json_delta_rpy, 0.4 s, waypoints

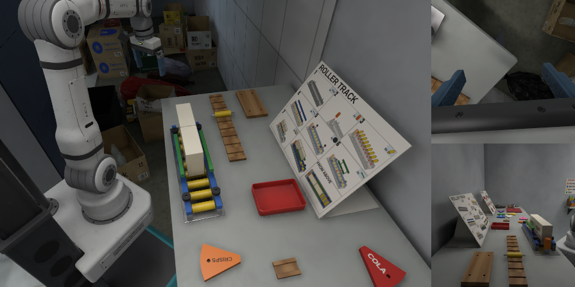R 484 148 189, 0 0 -100, 0 100 0, 110. Base. Camera -152 -588 683, 60 41 -69, 56 -83 -1

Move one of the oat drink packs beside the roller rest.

{"arm": {"position": {"x": -14.2, "y": -23.1, "z": 23.2}, "rotation": {"roll": 0.0, "pitch": 0.0, "yaw": -11.8}, "grip": 0.67}}
